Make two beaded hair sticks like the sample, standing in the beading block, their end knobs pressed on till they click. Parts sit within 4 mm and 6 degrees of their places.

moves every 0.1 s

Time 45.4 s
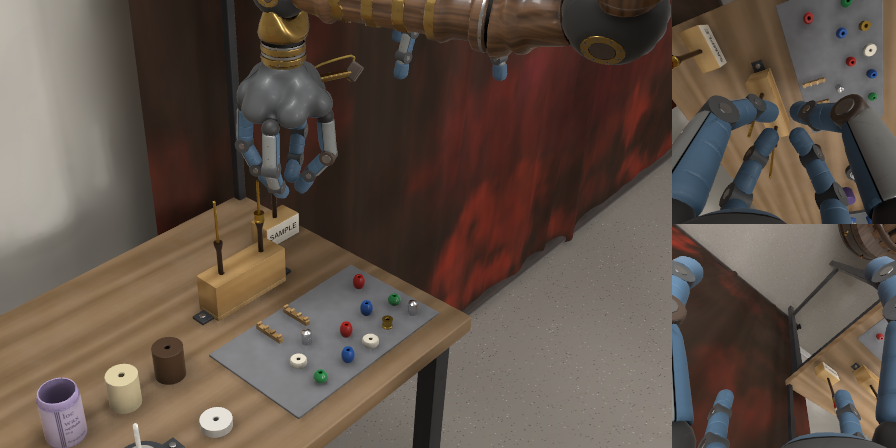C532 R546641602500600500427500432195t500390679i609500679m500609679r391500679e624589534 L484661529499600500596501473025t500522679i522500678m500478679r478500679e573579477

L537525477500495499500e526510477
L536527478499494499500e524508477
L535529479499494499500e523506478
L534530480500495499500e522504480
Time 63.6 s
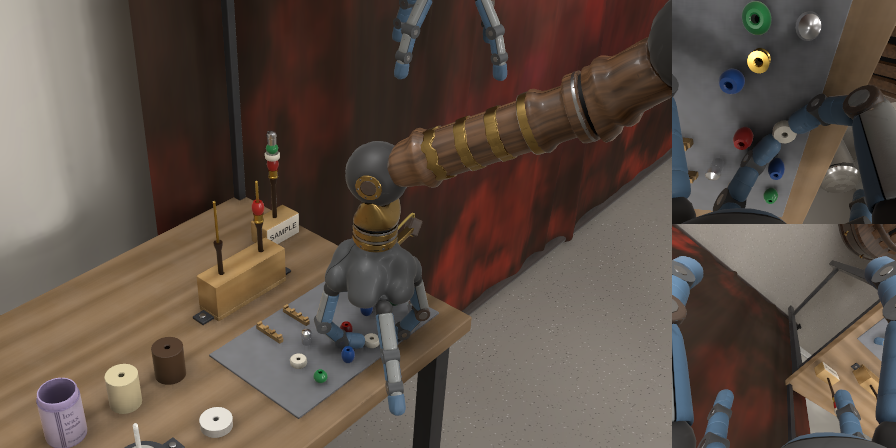C532 R546641602500600500427500432195t500390679i609500679m500609679r391500679e623589535 L513710499500600500598500520019t500520662i639500663m500482662r358500662e592581464

Li492500506r508500506
Li493500506r508500506
Li493500505r508500506
Lr508500505
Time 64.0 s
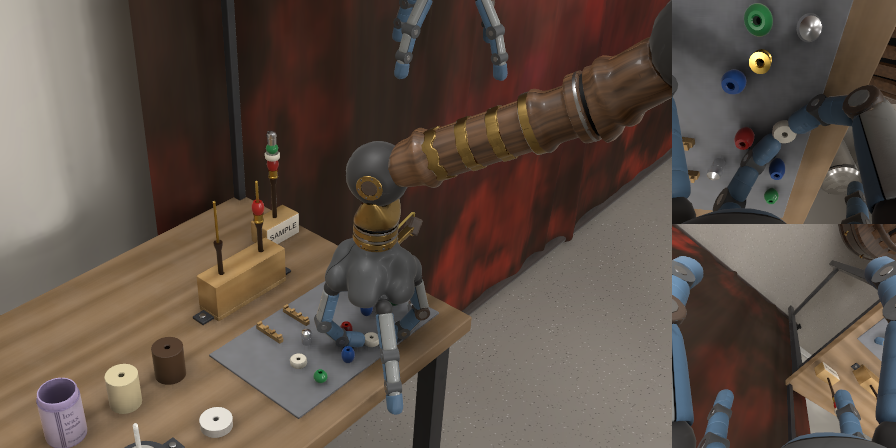C532 R546641602500600500427500432195t500390679i609500679m500609679r391500679e623589535 L513710499499600501598500520019t500520662i636500666m501482662r366500668e593581464

L500498497i493500505r508500505
L500493498i492500506r507500504
L500486499r507500504
L499478500
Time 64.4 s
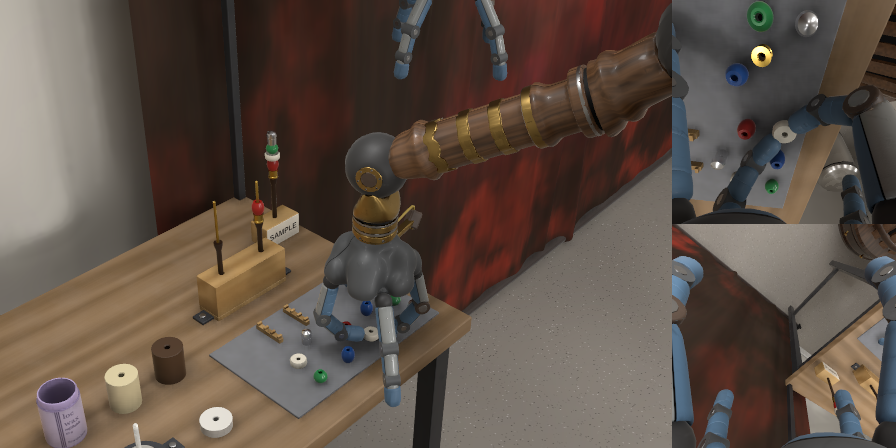C532 R546641602500600500427500432195t500390679i609500679m500609679r391500679e623589535 L512705499499600500598500520019t500520662i629500671m501482662r377500674e594580464

L495469504i499500501r505500502
L489460510e503493510
L483455515m499504498r504500502e497494513
L478456518r504500502
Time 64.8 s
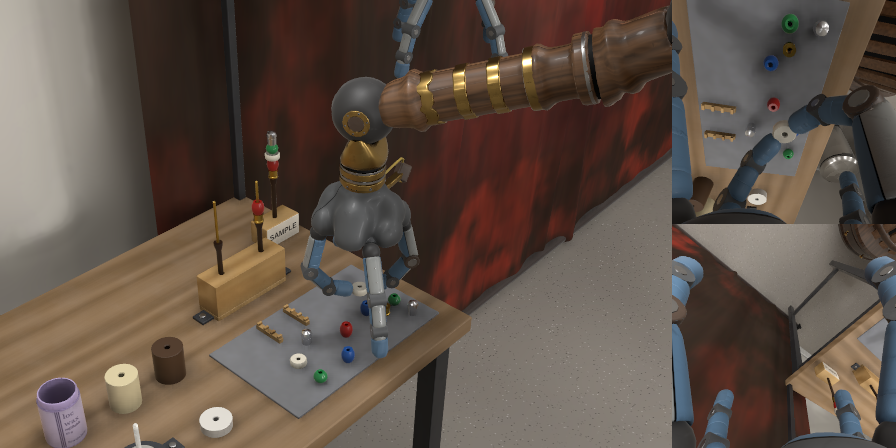C532 R546640602500600500427500432195t500390679i609500679m500609679r391500679e623589535 L507688504500600500598500520019t500520662i629500671m500482662r381500676e597577468

L475459520
L473460523
L471462524
L471464525
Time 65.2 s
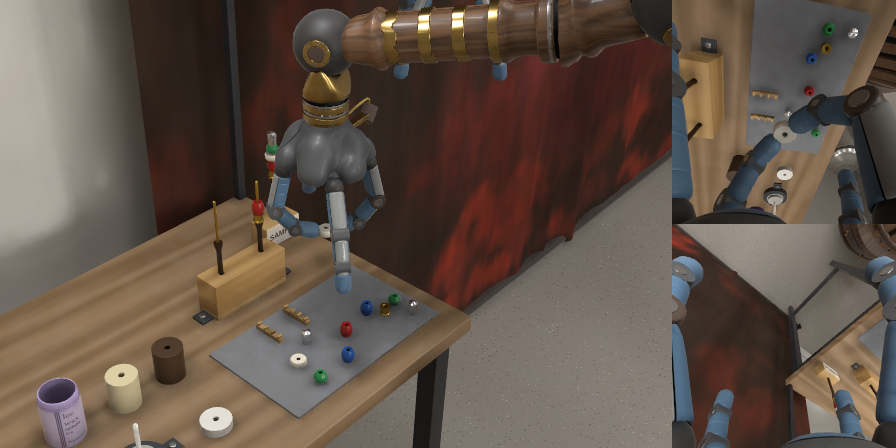C532 R546641602500600500427500432195t500390679i609500679m500609679r391500679e623589535 L496672514500600500598500520019t500520662i629500671m500482662r384500677e590574477

L469467526
L468469527
L467473528
L466478528
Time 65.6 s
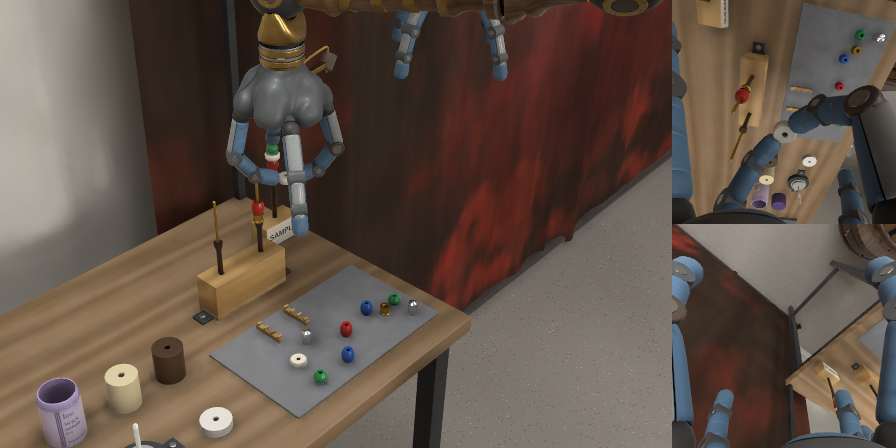C532 R546641602500600500427500432195t500390679i609500679m500609679r391500679e624589535 L482659527500600499598500520019t500520662i629500671m500482662r384500677e578569488

L470485524
L478492518
L487497511
hold
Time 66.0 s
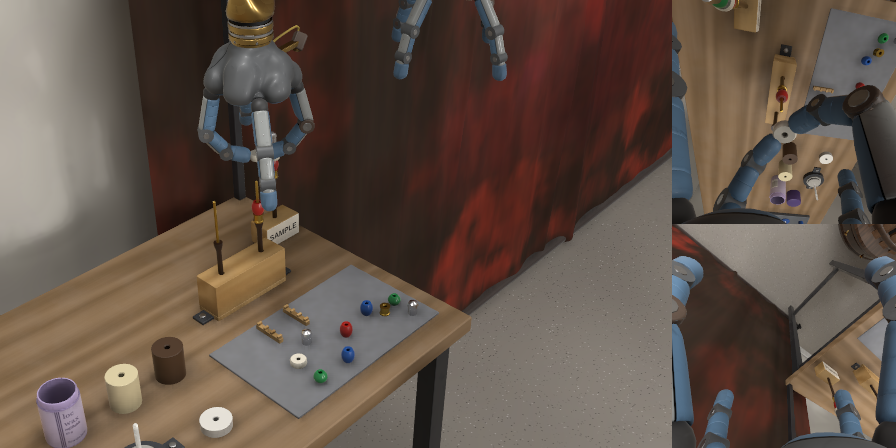C532 R546641602500600500427500432195t500390679i609500679m500609679r391500679e624589534 L472655536500600499598500520019t500520662i629500671m500482662r384500677e566565495

L500499499
hold
hold
L498507498
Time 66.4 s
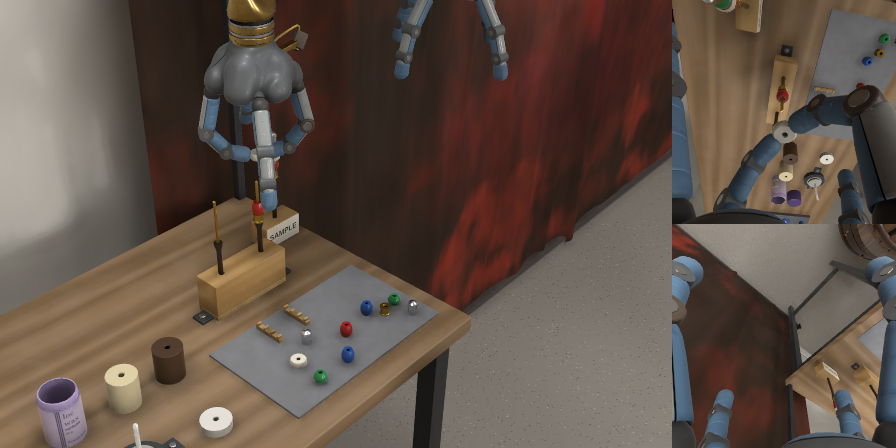C532 R546640602500600500427500432195t500390679i609500679m500609679r391500679e624589534 L472654536500600500598500520019t500520662i629500671m500482662r384500677e567565495

L497514499e489499502
L497516499
L500515499
L501514498
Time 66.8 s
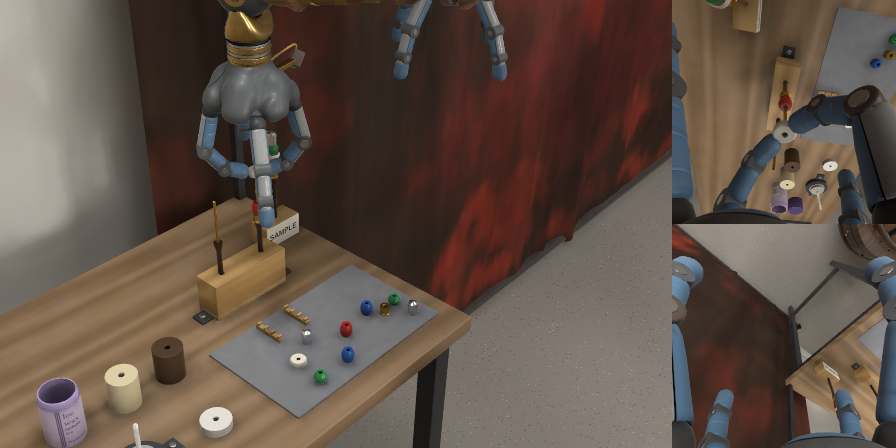C532 R546641602500600500427500432195t500390679i609500679m500609679r391500679e624589534 L471662536500600499598500520019t500520662i629500671m500482662r384500677e564566495

L501512498
L501515498
L501518499
L501517499
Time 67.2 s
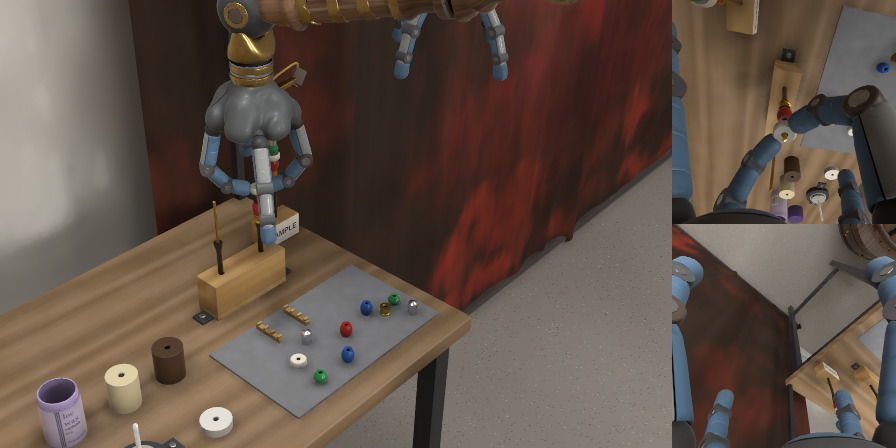C532 R546641602500600500427500432195t500390679i609500679m500609679r391500679e624589534 L471670536500600500598500520019t500520662i629500671m500482662r384500677e562567493

L501513499
L501506498
L501501498
hold
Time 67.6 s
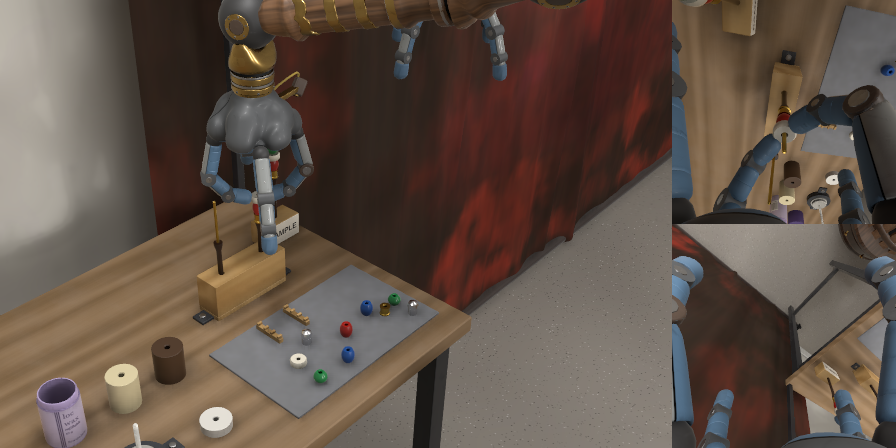C532 R546641602500600500427500432195t500390679i609500679m500609679r391500679e624589534 L471672536500600500598500520019t500520662i629500671m500482662r384500677e561568492

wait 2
L500499499
hold
L500498499
hold
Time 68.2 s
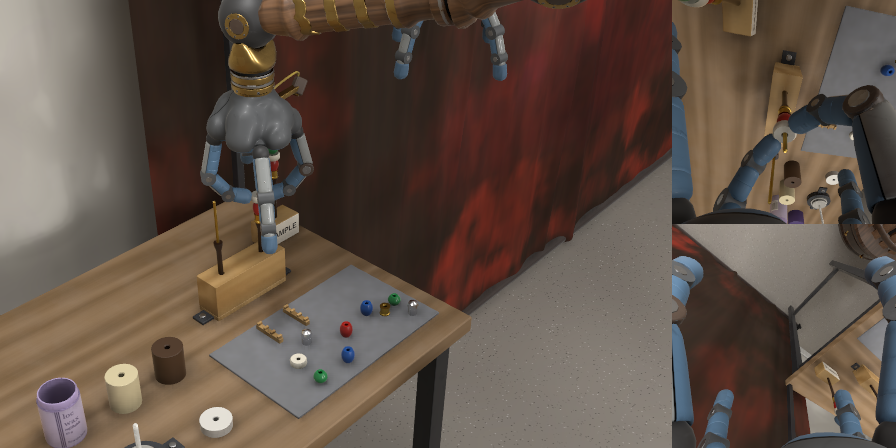C532 R546641602500600500427500432195t500390679i609500679m500609679r391500679e624589534 L471672536500600500598500520019t500520662i629500671m500482662r384500677e561568492

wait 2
Lt500498499m500502498
Lt500499500m500501500
Lt500501500m500499500
Lt500502500m500498500
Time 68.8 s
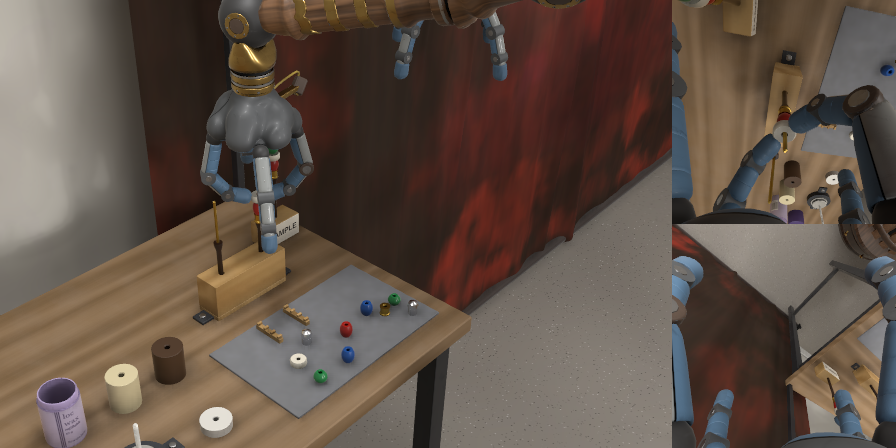C532 R546641602500600500427500432195t500390679i609500679m500609679r391500679e624589534 L471672536500600500598500520020t500520662i629500671m500481663r384500677e561568492

Lt500503499m500498499
Lt500503500m500497500
Lt500504500i507500495m500494500r488500493
Lt500503501i509500494r481500490
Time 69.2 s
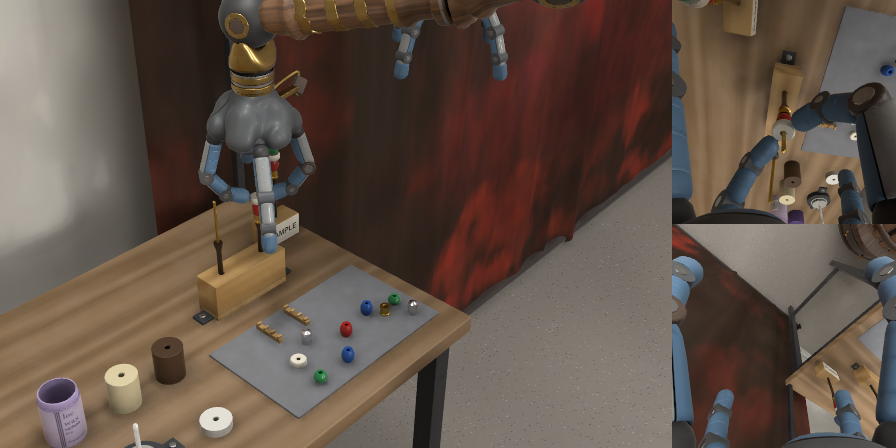C532 R546641602500600500427500432195t500390679i609500679m500609679r391500679e624589534 L471672536500600500598500520027t500524662i630500670m500477662r382500676e561568492

Li508500494r480500488
Li507500494m500498501r484500489
L500493499t500501500r494500495
L500484499i506500495r494500495
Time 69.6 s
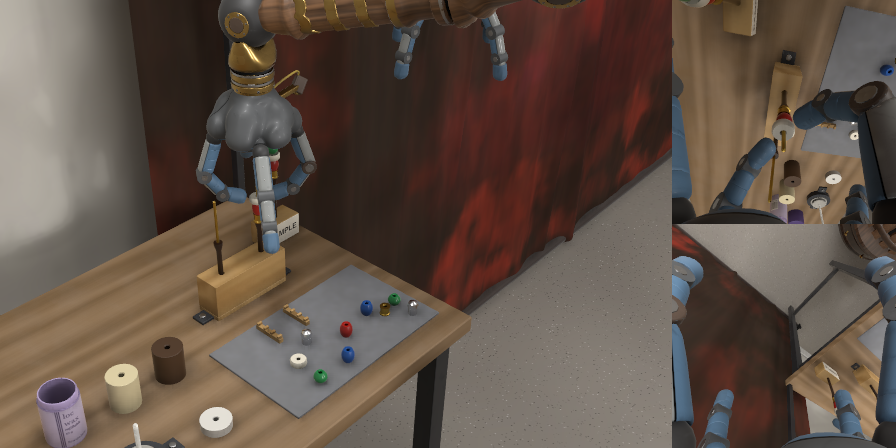C532 R546641602500600500427500432195t500390679i609500679m500609679r391500679e624589534 L471671536500600500598500520033t500526663i636500666m500474663r361500664e561568492

L501473499r494500495e505492509
L501462498r494500495e508489512
L501462499i505500496
L500471499i505500496
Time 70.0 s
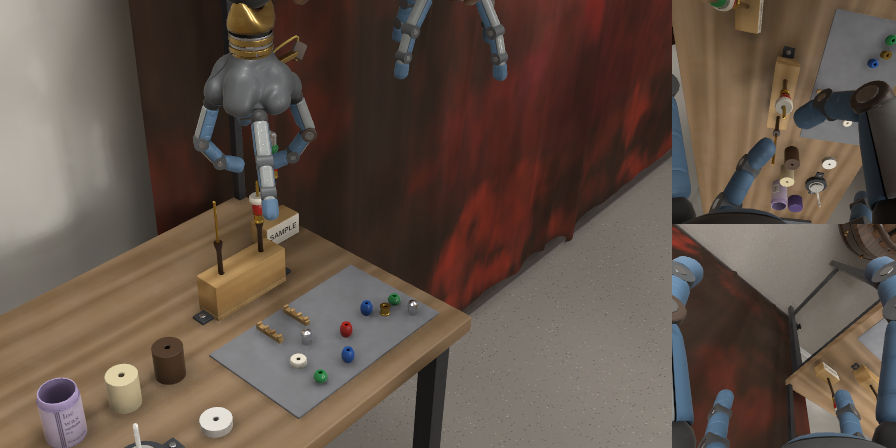C532 R546641602500600500427500432195t500390679i609500679m500609679r391500679e624589534 L471657536499600500598501520034t500527663i639500663m500474663r355500658e566565495

L500482498i505500496
Li505500496
hold
hold
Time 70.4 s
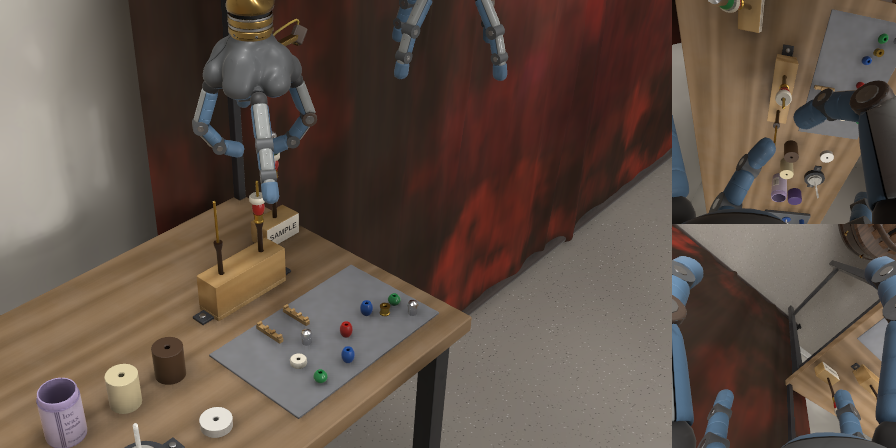C532 R546641602500600500427500432195t500390679i609500679m500609679r391500679e624589535 L471652536499600500598501520034t500527663i644500659m500474663r354500658e567564496

L500499499i502500498
Lt500503503i501500499m500496503r501500501
Lt500521513i492500505m500479513r510500507
Lt500547519i480500513m500456518r522500515
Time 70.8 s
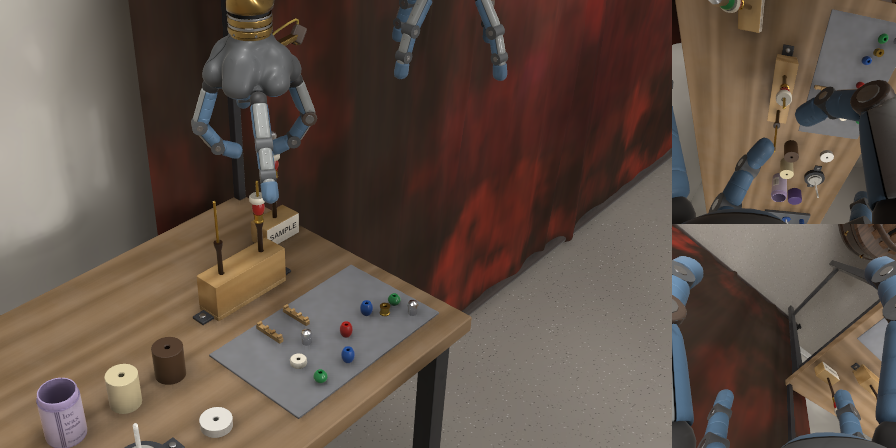C532 R546641602500600500427500432195t500390679i609500679m500609679r391500679e624589534 L471652536500600500598500520046t500533668i641500662m500467668r357500661e567564496

Lt500569513i473500515m500436513r530500517
Lt500554504i479500510m500442504r525500513
Lt500536496i486500504m500459497
hold
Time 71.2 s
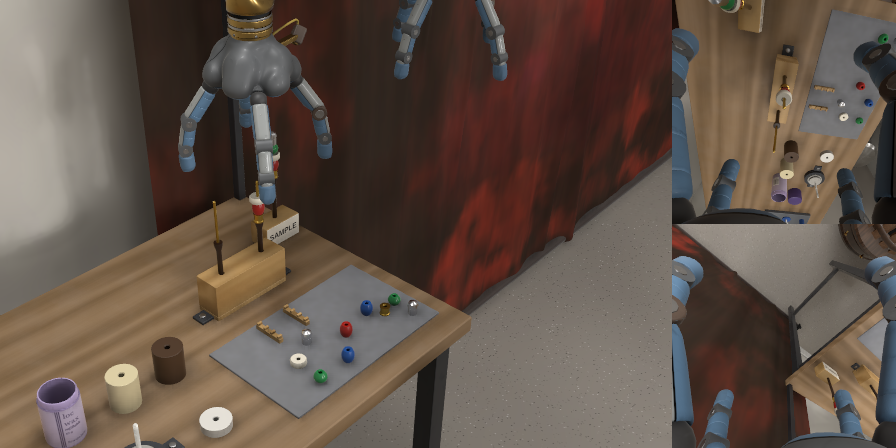C532 R546641602500600500427500432195t500390679i609500679m500609679r391500679e624589534 L471652536500600500598500520177t500600682i613500678m500403682r386500677e567564496

hold
hold
L503500497t500497500i498500500m500500499r502500500
L507500496t500487500i493500500m500506500r508500500
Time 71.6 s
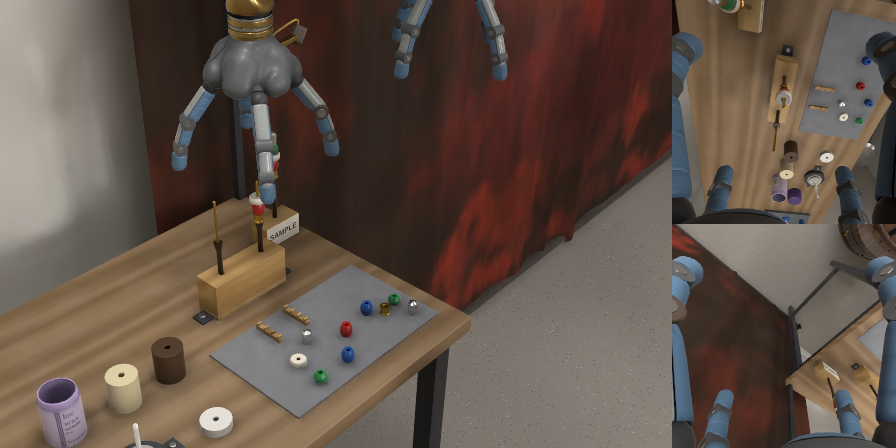C532 R546641602500600500427500432195t500390679i609500679m500609679r391500679e624589534 L472653536500600500598500520196t500609679i609500679m500391679r390500679e567564496

L510500496t500487500i487500500m500512500r512500500
L512501495t500490500i488500500m500512500r511500500
L514504494t500494500i488500500m500511500r511500500
L517506494t500496500i488500500m500511500r511500500
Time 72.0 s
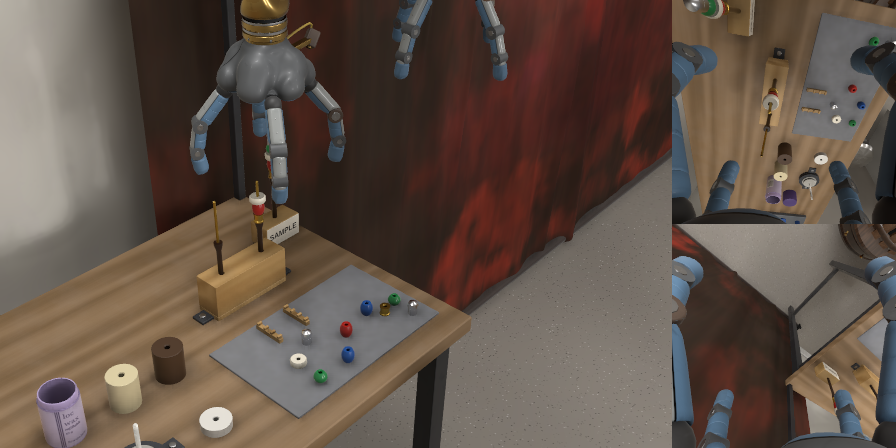C532 R546641602500600500427500432195t500390679i609500679m500609679r391500679e624589534 L477654534499600500598501520170t500595679i594500679m500405679r404500679e572566494

L518507494t500496500i488500500m500511500r511500500
L519508494500501499500t500495500i488500500m500511500r511500500
L519510493t500493500i488500500m500511500r511500500
L519511493500501500500t500492500i488500500m500512500r511500500
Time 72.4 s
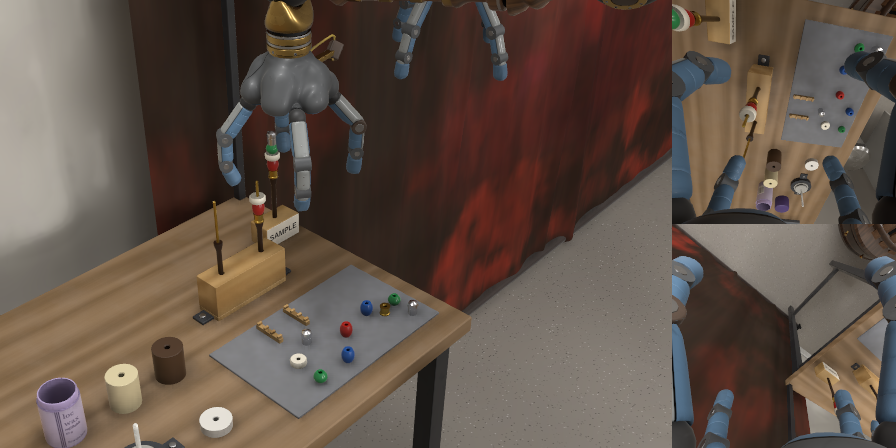C532 R546641602500600500427500432195t500390679i609500679m500609679r391500679e623589535 L485657532500600500598500519150t500588679i579500679m500419679r418500679e579568489

L519512493t500491500i488500500m500512500r512500500e512503493
L518511494t500491500i488500500m500512500r512500500
L517511494500501500500t500491500i488500500m500512500r512500500
L517513493t500491500i488500500m500512500r512500500
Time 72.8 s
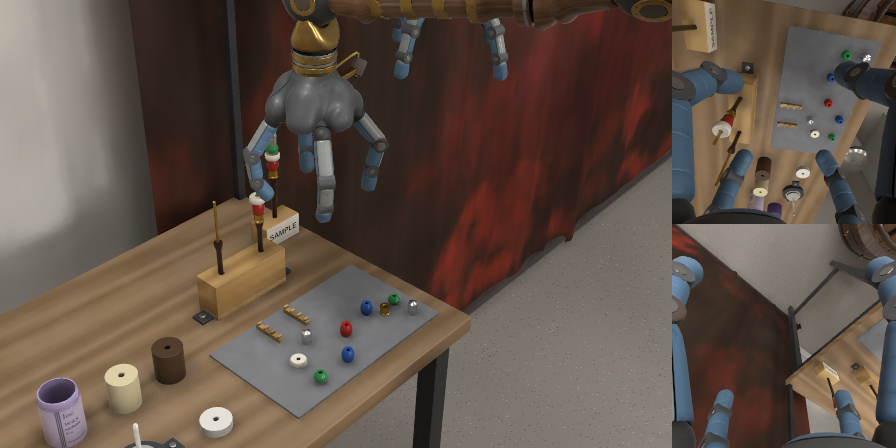C532 R546641602500600500427500432195t500390679i609500679m500609679r391500679e623589535 L493663530499600500598501518124t500576679i565500679m500433679r433500679e586570485

L518513494t500491500i488500500m500512500r512500500
L517513494500501499500t500489500i488500500m500512500r512500500
L517513494t500488500i488500500m500512500r512500500
L517514494t500488500i488500500m500513500r513500500
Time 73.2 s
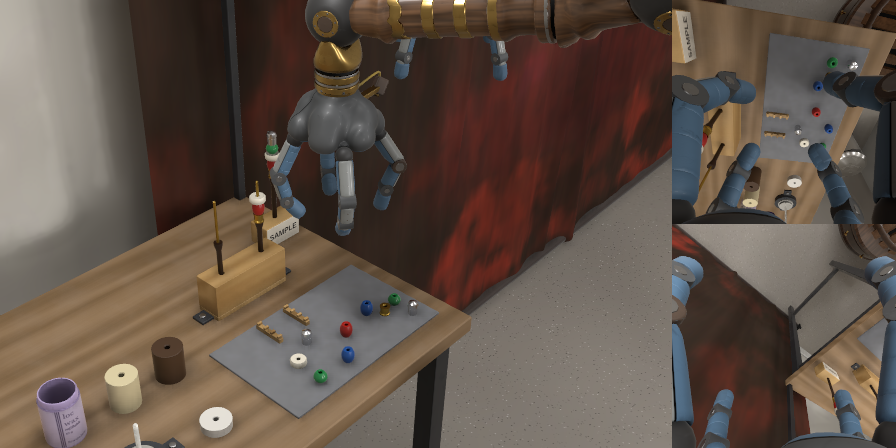C532 R546641602500600500427500432195t500390679i609500679m500609679r391500679e623589535 L501669528500600500599500517096t500563679i550500679m500448679r447500679e590572480

L516514495t500488500i488500500m500513500r513500500
L516514494500501500500t500487500i488500500m500513500r513500500
L516514494t500487500i488500500m500513500r513500500
L516515494t500487500i488500500m500513500r513500500
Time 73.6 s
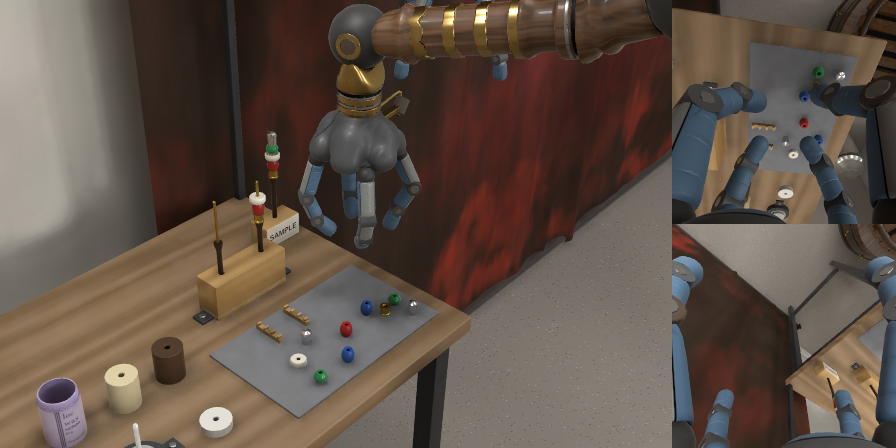C532 R546641602500600500427500432195t500390679i609500679m500609679r391500679e623589535 L508675526500600500599500516068t500549679i538500679m500461679r460500679e595573476

L515516494500501500500t500487500i488500500m500513500r513500500
L514516495t500487499i494500499m500507499r507500499
L515516494t500487499i495500499m500505499r506500499
L514516494t500497498i494500497m500507497r507500497
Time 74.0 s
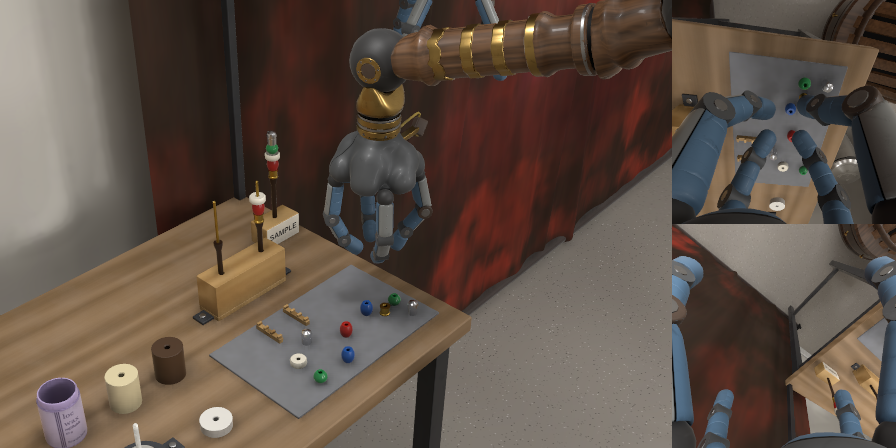C532 R546641602500600500427500432195t500390679i609500679m500609679r391500679e623589535 L514683524500600500599500515039t500532679i526500679m500474679r473500679e598575472

L514516495501501500500t500489494i477500489m500523489r523500489
L513516496t500497501i500500501m500500501r501500501
L511515496t500500502m500494503
L508514496t500502503
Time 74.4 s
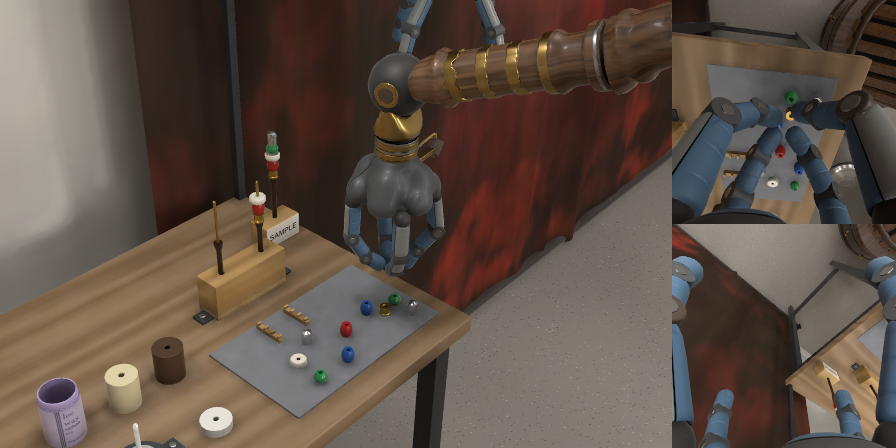C532 R546640602500600500427500432195t500390679i609500679m500609679r391500679e623589535 L521691522500600500599500515025t500525678i519500677m500481677r481500677e599576469

L505512497500501500500t500496498i494500497m500505497r505500497
L504510498t500486493i478500488m500521488r521500487
L503507498t500500501i500499500m499500500r499500500
L501505498t500504504i510500505m500490505r490500505
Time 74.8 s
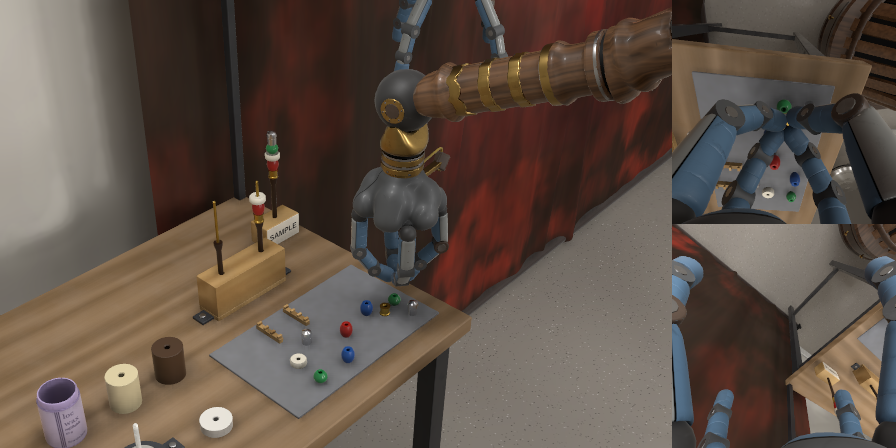C532 R546641602500600500427500432195t500390679i609500679m500609679r391500679e623589535 L523696522499600500599501514010t500517675i511501673m500488673r489501673e598577468

Lt500506504
hold
hold
L500510499
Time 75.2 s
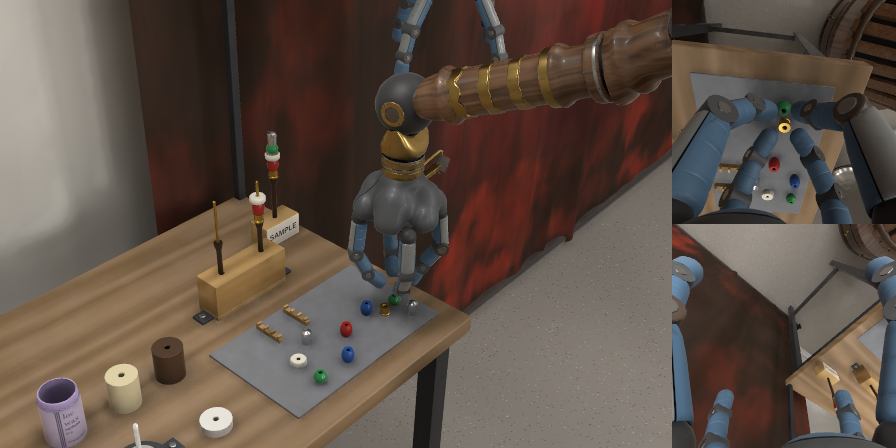C532 R546641602500600500427500432195t500390679i609500679m500609679r391500679e623589535 L523697522499600500599501514027t500523679i523500679m500477679r477500679e598577467

L500520498
L500519498
L500514498
L500507498
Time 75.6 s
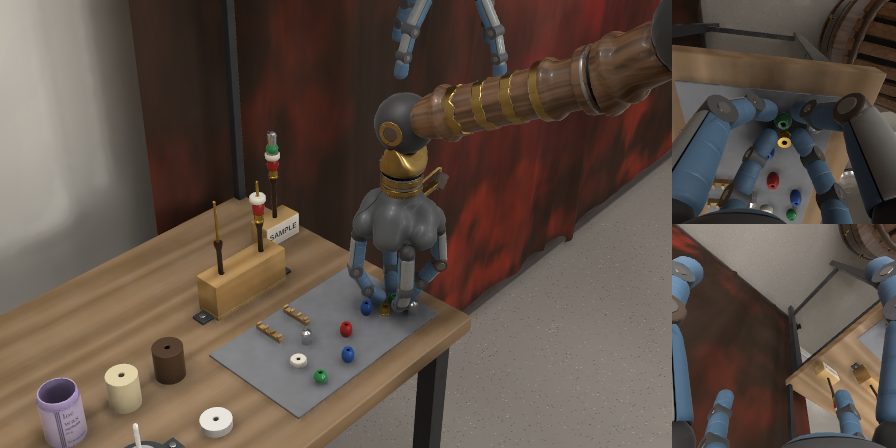C532 R546641602500600500427500432195t500390679i609500679m500609679r391500679e623589535 L523704522500600500599500514027t500523679i523500679m500476679r477500679e593579467

hold
L501499499
hold
Lt500498500i497500500m500503500r503500500
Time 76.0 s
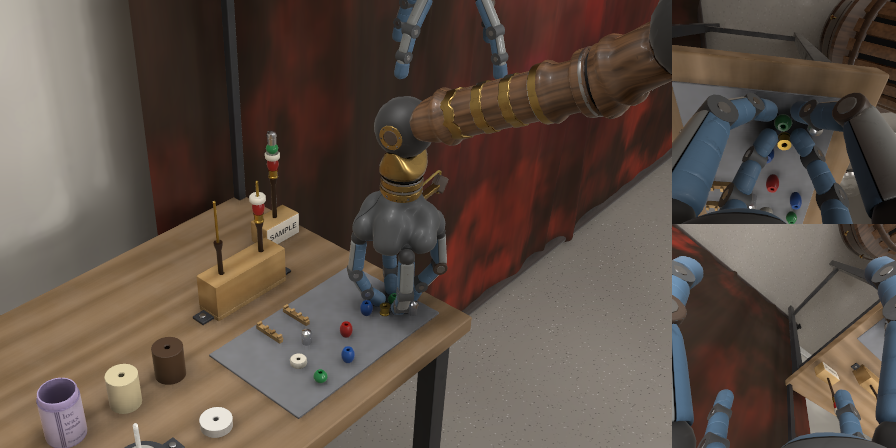C532 R546640602500600500427500432195t500390679i609500679m500609679r391500679e623589535 L523705522499600500599501514027t500523679i523500679m500476679r477500679e593579467

Lt500496500i495500500m500505500r505500500
Lt500496501i494500500m500505500r506500500
Lt500496501i494500500m500506500r506500500
Lt500495500i494500500m500506500r506500500
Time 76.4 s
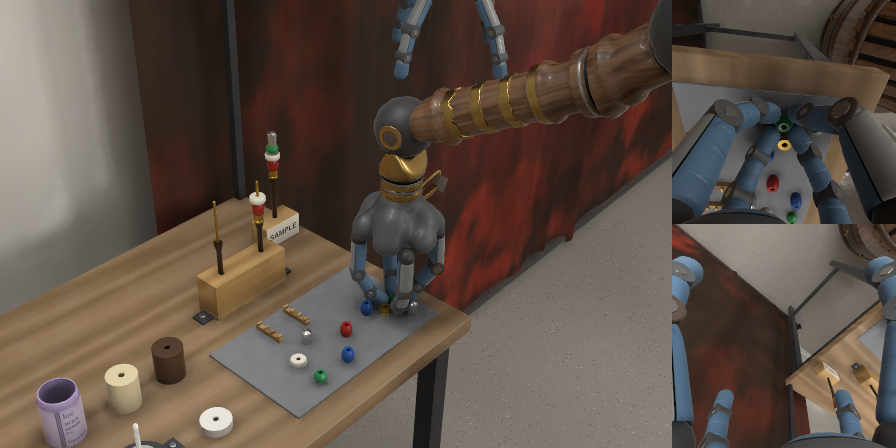C532 R546641602500600500427500432195t500390679i609500679m500609679r391500679e623589535 L522705522499600500599500514018t500519679i518500680m500481679r482500680e593579467

Lt500494499i499500499m500506499r501500499
Lt500497499i496500498m500503498r504500498
Lt500495497i491500495m500508495r509500495
hold
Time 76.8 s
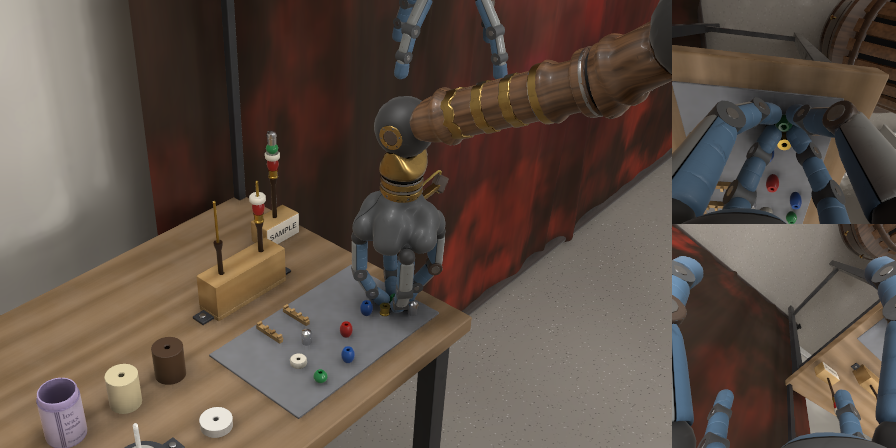C532 R546641602500600500427500432195t500390679i609500679m500609679r391500679e623589535 L523705522499600500599500514014t500517680i517500679m500483679r483500679e593579467

Lr508500496
Li493499496
hold
hold
